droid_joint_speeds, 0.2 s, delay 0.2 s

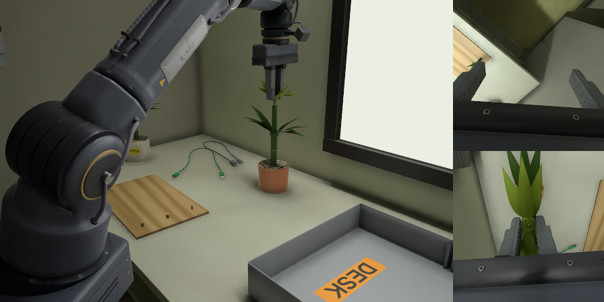R joints 14 43 2 45 -21 88 -65, 589 -403 927, 0 0 -100, -80 60 0, 18. L joints -16 -1 3 101 -19 88 21, 344 206 1030, 0 0 -100, 0 100 0, 110. Torso joints 398. Base. Camera -330 -507 1110, 91 23 -34, 23 -97 -2

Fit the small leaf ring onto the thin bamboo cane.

[0.02, 0.01, 0.00, 0.05, 0.00, -0.06, 0.00, 0.88, 0.00, 0.00, 0.00, 0.00, 0.00, 0.00, 0.00, 0.00, 0.000, 0.000, 0.000, 0.00]
